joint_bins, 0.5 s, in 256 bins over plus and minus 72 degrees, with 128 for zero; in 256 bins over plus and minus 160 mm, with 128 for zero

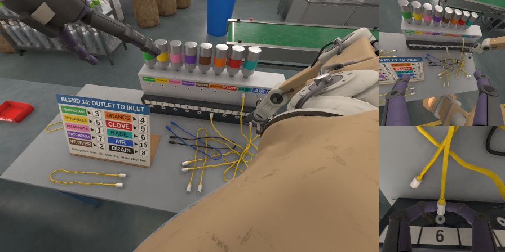R joints 41 87 -103 90 -16 -19 54, 200 -648 49, 19 -27 -94, 81 59 0, 10, tips 0 -15 130, 0 12 130. L joints 138 -10 -105 71 -35 41 -120, 365 -166 555, 11 -57 -82, -83 -51 25, 126, tips 0 75 146, 0 -74 147. Torso joints 664. Base. Head -45 52. Camera 67 -58 706, 43 -43 -79, -71 -71 0

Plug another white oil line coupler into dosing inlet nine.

130 128 130 122 123 137 125 0 128 128 128 128 128 128 128 128 128 128 128 128 128 255 128 128 128 128 128 128 128 128 128 128 128 128
